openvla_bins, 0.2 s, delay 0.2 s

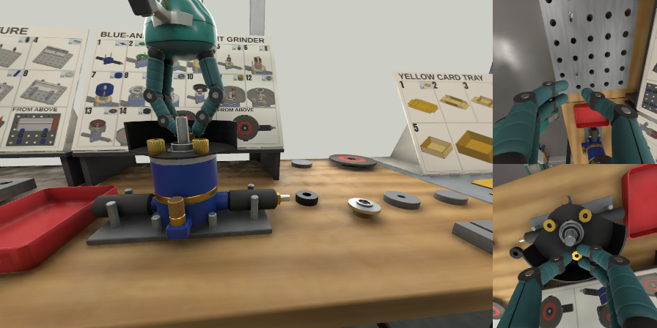R -81 -55 253, 0 96 27, -99 -3 10, 7, tips 0 -12 145, 12 11 146, -12 12 147. L -479 -80 114, 0 96 27, 7 -27 96, 19, tips 0 19 145, 12 -18 146, -12 -18 147. Base. Head -6 16. Camera 148, 0 -96 -27

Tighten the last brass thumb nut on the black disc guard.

128 128 129 129 51 106 11 128 128 128 128 128 128 128 128 128 128 128 128 128 128 128 39 128 128 128 128 128 128 128 128 128 128 128 128 128 128
